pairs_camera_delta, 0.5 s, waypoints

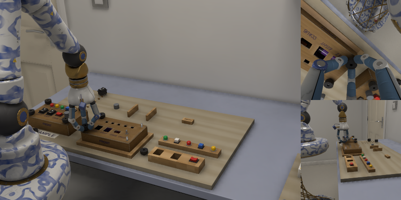R -217 85 1411, 7 90 44, -95 -8 30, 19, tips 0 -16 146, 15 7 146, -16 11 146. Base. Camera 766, -7 -90 -44

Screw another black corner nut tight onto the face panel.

position x=+0 y=+0 z=+1 rotation rx=+4.4 ry=+56.9 rz=+27.8 grip=-15 thumb thumb_x=+0 thumb_y=+14 thumb_z=-8 index index_x=-20 index_y=-9 index_z=-12 middle middle_x=+16 middle_y=-15 middle_z=-10 | base forward=+0 left=+0 turn_left=+0.0
